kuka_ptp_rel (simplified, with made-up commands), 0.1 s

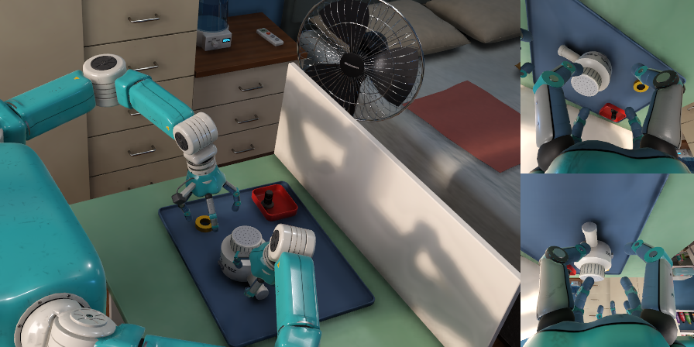R joints 70 54 -58 101 -83 69 108, 485 -123 927, 6 50 -86, -65 68 35, 65, tips 0 -39 123, 39 0 123, 0 39 123, -39 0 123. L joints 93 38 -70 100 -94 85 -120, 469 45 972, 20 -11 -97, -91 35 -23, 88, tips 0 50 122, 50 0 123, 0 -51 123, -51 0 123. Torso joints 389. Base. Camera -166 -928 2002, 48 62 -62, 84 -53 12

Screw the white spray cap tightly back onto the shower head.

R: PTP_REL {A1 0.05, A2 1.93, A3 0.92, A4 2.33, A5 1.03, A6 0.50, A7 0.90}
R: GRIP(65.2)
L: PTP_REL {A1 -0.28, A2 2.32, A3 0.64, A4 4.80, A5 -1.24, A6 -0.35, A7 4.75}
L: GRIP(88.2)
